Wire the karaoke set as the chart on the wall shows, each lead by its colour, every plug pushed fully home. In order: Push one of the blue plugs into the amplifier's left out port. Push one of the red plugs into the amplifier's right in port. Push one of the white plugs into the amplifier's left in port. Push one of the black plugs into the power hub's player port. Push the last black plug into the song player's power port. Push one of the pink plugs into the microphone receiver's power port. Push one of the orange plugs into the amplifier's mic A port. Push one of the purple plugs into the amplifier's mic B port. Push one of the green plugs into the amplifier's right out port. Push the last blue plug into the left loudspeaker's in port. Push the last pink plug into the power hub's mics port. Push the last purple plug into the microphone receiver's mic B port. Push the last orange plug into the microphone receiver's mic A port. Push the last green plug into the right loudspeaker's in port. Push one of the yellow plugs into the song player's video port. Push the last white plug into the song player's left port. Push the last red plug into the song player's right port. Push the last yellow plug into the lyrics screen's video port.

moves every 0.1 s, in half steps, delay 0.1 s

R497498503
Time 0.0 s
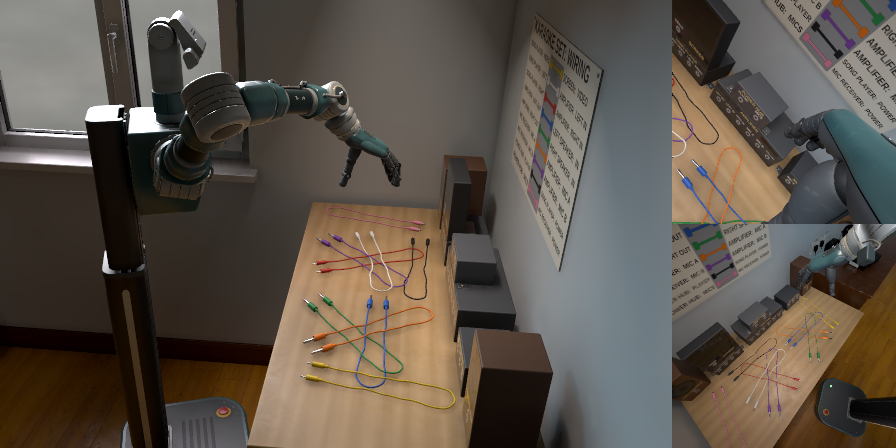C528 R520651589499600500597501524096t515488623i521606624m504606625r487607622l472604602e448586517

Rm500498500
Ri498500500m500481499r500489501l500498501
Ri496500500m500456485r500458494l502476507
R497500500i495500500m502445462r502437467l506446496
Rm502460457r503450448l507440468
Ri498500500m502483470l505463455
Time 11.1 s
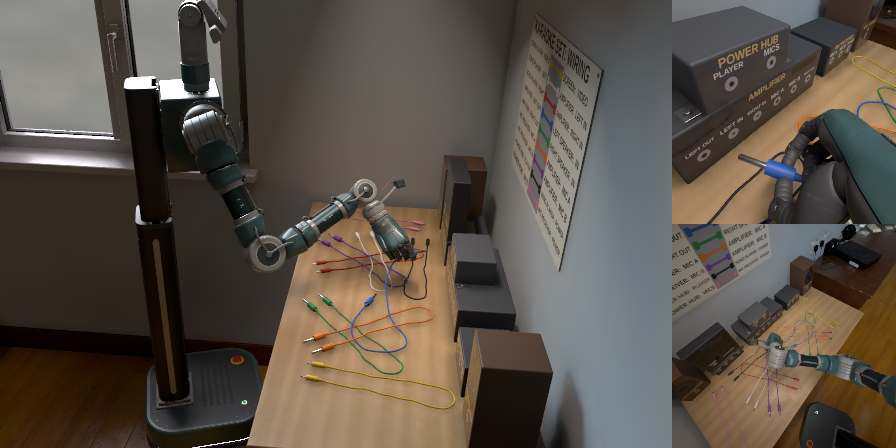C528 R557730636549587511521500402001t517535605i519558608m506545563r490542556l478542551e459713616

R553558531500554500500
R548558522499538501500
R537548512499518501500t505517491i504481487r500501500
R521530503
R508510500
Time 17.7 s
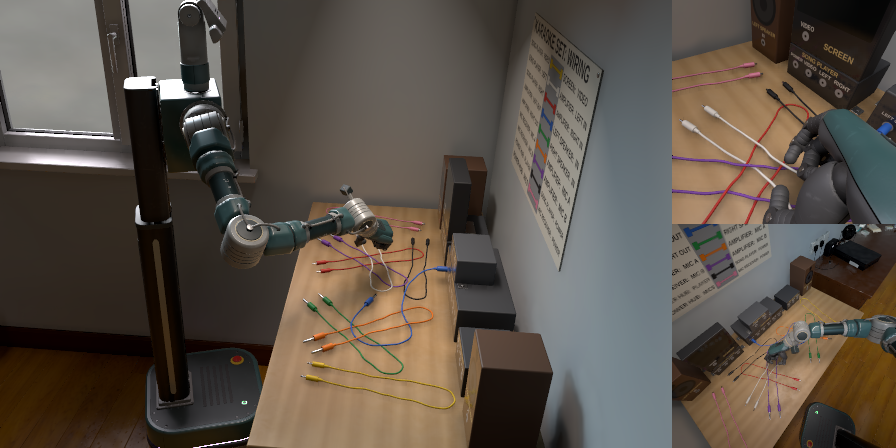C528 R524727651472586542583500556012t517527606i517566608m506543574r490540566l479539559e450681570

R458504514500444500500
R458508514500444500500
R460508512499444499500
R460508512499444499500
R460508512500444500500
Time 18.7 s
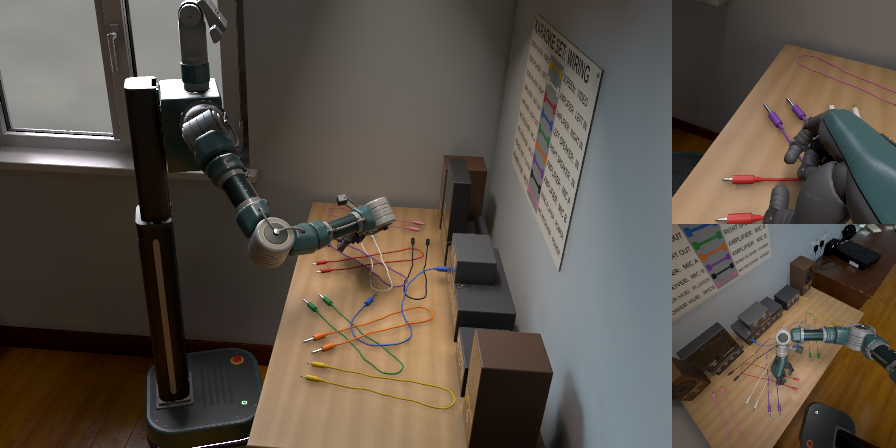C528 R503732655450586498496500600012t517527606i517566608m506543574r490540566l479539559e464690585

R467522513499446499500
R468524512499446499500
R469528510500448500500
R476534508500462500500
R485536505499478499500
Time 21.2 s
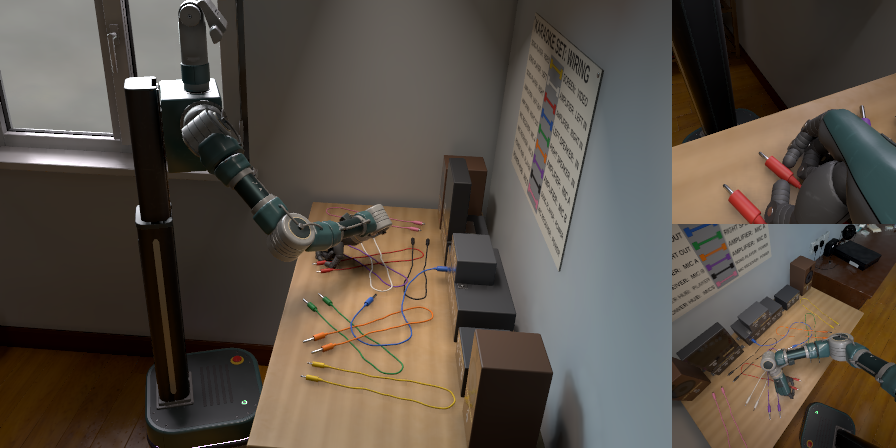C528 R493750657461587468437500577004t518533606i518560608m506543574r490540566l479539559e473695601

Rt500502500i500498500
Rt501506497i501494497m500500499r500500499l500500499
Rt501513492i502487491m500500497r500500497l500500498
Rt503519488i504482487l500500497
Rt503517490m500500497r500500497
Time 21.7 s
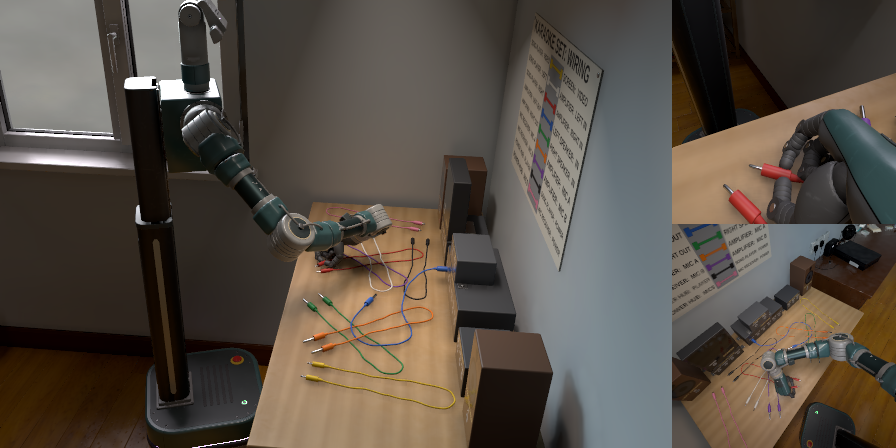C528 R493750657461587468437500577000t517535605i522557607m506544571r490540564l479539557e473695601

Rt503520489i501481487m500500497r500500497l501501498
Rm500500497r500500497l501501498
Rm500500497r500500497l501501498
R499494501m500500497r500500497l500500498
R499484501t503520488i504480486m500500497l500500498
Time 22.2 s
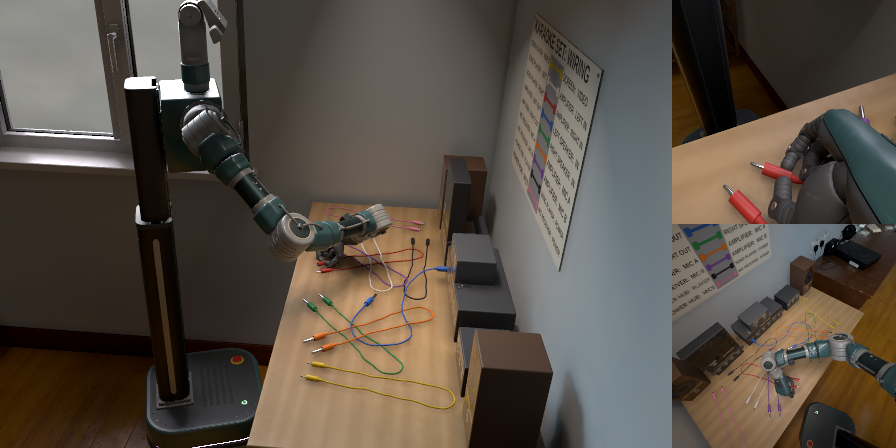C528 R493750657461587468437500577000t517536606i519556608m506544567r490540559l479540554e473695601

R503462497500512500500t503516491i504483489m500500497r500501498l500500498
R511436491500530500500t502511494i503487492m500500497r500501498l500501498
R518430484500544500500t502509496i502490494m500501498
R519442482501552501500r499501499
R522456482501556501500t502511494i503488492m500501499l500501499
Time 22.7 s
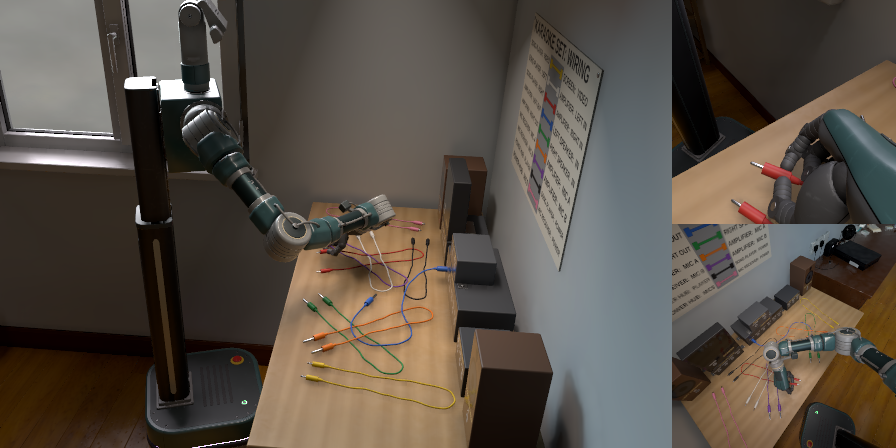C528 R497736655454587480461500592000t518536606i519556608m506544563r490541557l479541551e470690591

R523464480500556500500t502512493i503487491r499502499
R524470479500556500500
R524474479500556500500t502514493i503486491
R526476477500558500500r500501500
R527478479500558500500e461466451
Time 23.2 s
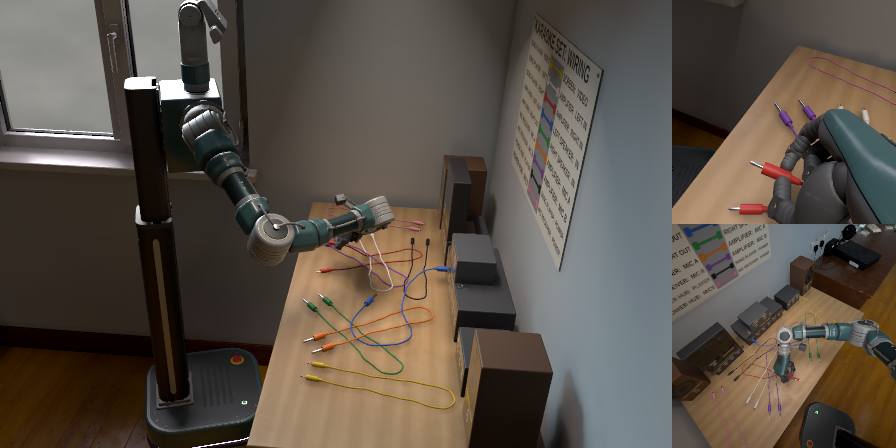C528 R504729650450587506512500599000t518536606i519556608m506545562r490543556l478542551e461684578

R529482477501556499500e462462452
R529484477501556499500
R527486476500556500500t502515491i503484489
R527486476500556500500t502516490i503483488
R529490477500556500500
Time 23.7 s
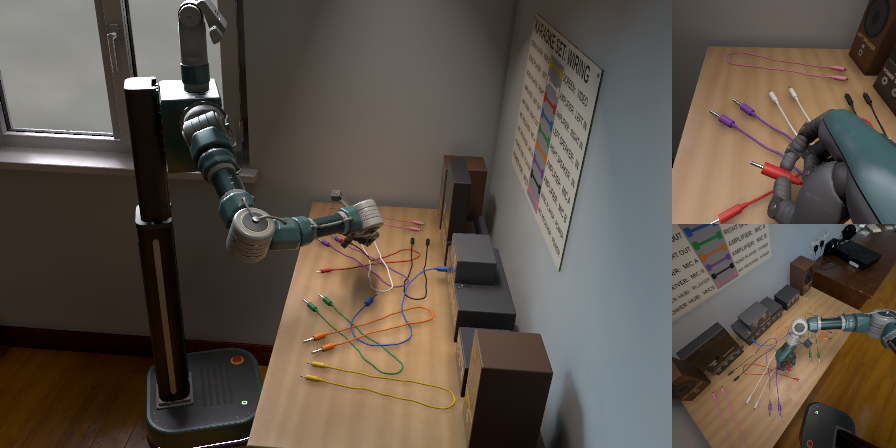C528 R512725645459586529559500581000t518536606i519556608m506545562r490543556l478542550e451674566

R529492477501558499500t502512493i503487491r500500499
R531492477501558499500t502510495i502488493
R531494477499556499500
R531496477499556499500t501509495i502490493
R530498479500556500500t502510495i503489493
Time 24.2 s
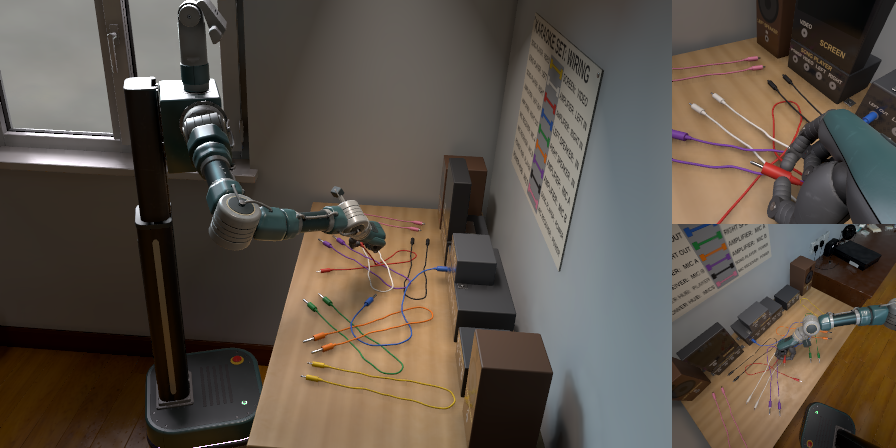C528 R522723639479587545591500541000t518535606i518556608m506545562r490543555l478542550e446661560

R530498479500558500500t502511494i503488492
R530498479500558500500t502514493i503486491e490496496
R532498480500556500500t502515492i502485489e489520501
R532502480500556500500t502517490i504483488m500500501e489542506
R534504477500558500500t502519489i504482487e488562513
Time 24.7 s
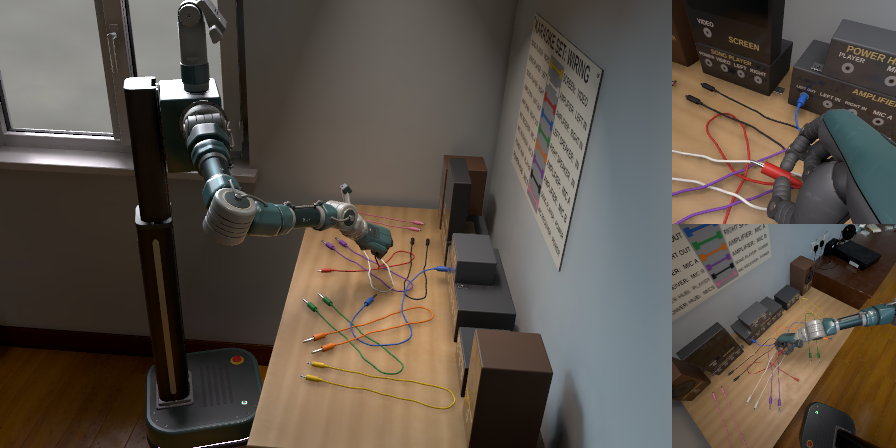C528 R531723633503587550600501492000t518535606i519556608m506545562r490543555l478542550e443662559

R534506477500560500500t503520487i505480484e491578522
R536506475499560499500
R536506478499558499500
R536510478500558500500
R537514480500558500500
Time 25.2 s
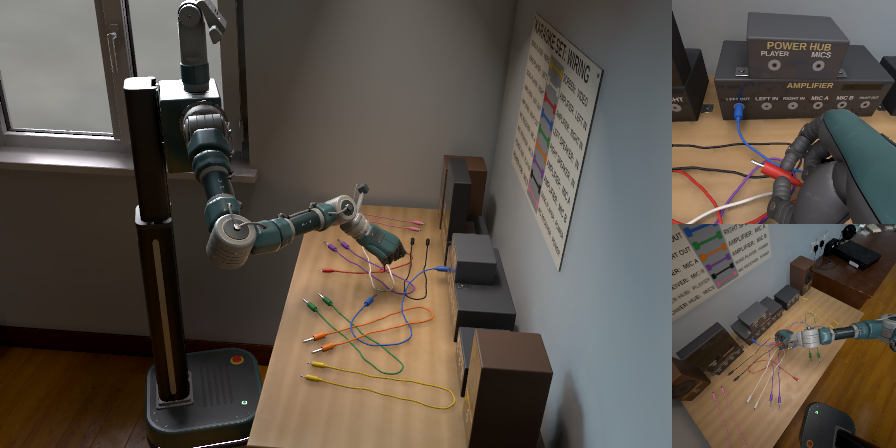C528 R542725627528586542582500443000t518535606i519556608m506545563r490543555l478542550e443683568

R537516480500558500500
R539516481500558500500
R539518481499558501500e546554571
R539520484499558501500e551544575
R540522485499558501500e554538578
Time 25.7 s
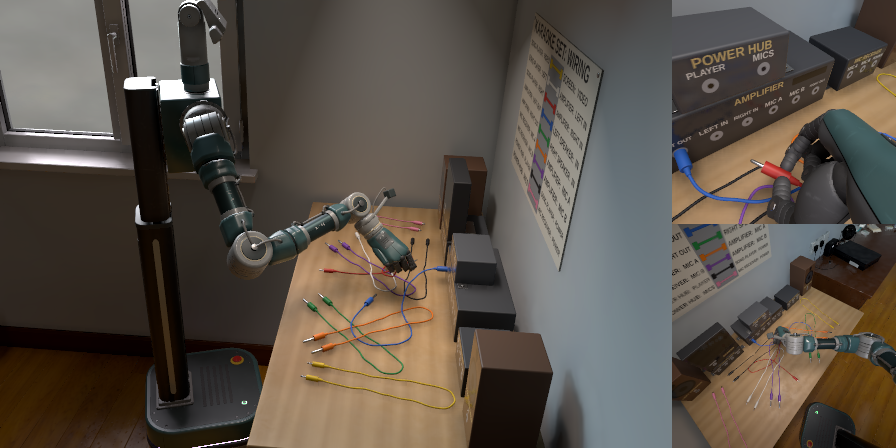C528 R553730621545586522543501410000t518535606i519556608m506545563r490543555l478542550e453699586

R540526485499558501500e555530582
R544530484500558500500
R547536486499556499500
R545540489497544500500
R539540492499524501500
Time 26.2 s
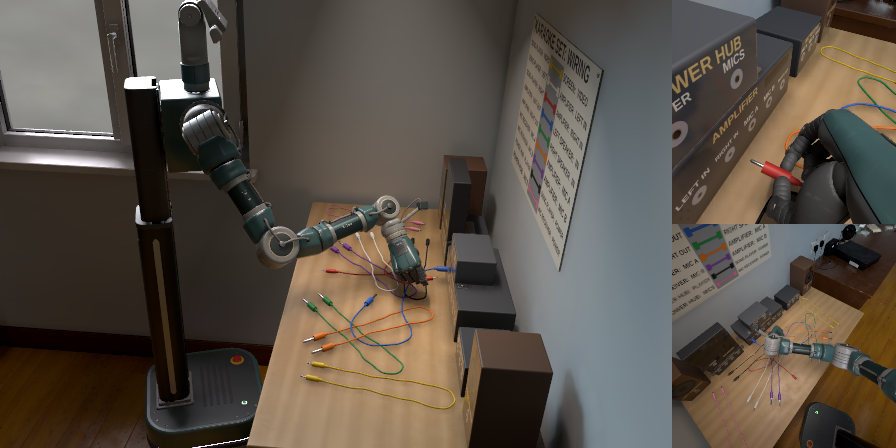C528 R566739616550587498496500400000t518536606i519556608m506545563r490543555l478542550e468704608

R525528496500508500500
R510512498
Rt502518489i504482486
Rt501514493i503485490m500501499
Rt500509496i502489493r500501499
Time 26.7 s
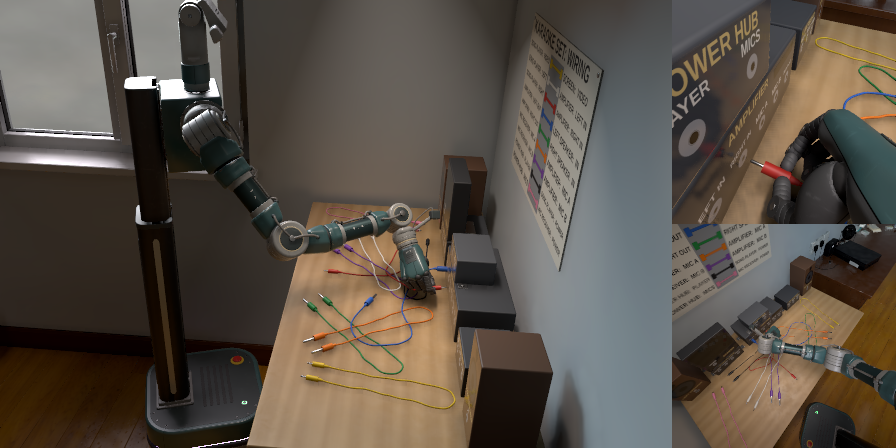C528 R570743615550587496492500400000t518536606i519556608m506545563r490543555l478542550e470704612

Rm500500499r500501500
hold
hold
R501500499500496500500
R504502496500492500500
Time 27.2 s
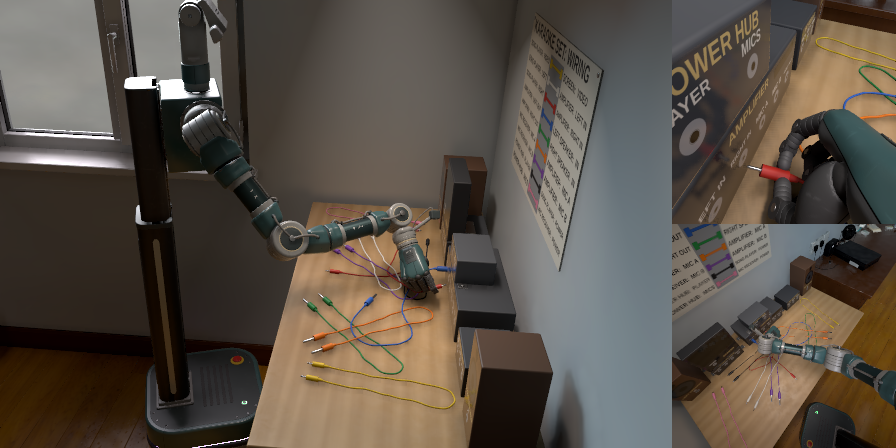C528 R570743615550587497493500400000t517535607i522555609m506545562r490544555l478542550e470704611

R504502496500492500500t503510495m500500501
R507498498
R507496501
R507496501
R504496501
